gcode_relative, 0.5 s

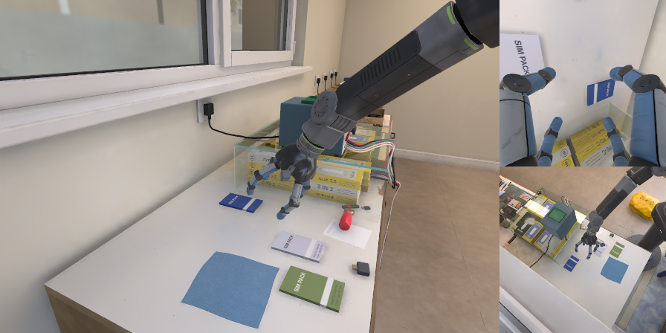R 666 115 87, 36 35 -87, 93 -7 36, 112, tips 0 -64 147, 64 0 146, 0 64 146, -64 0 146. Camera 87 384 424, 87 -31 -38, -33 -94 1

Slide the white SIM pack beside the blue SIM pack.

G91 G1 X-82.8 Y-22.3 Z-9.4 A-1.2 B1.4 C0.3 S112.2
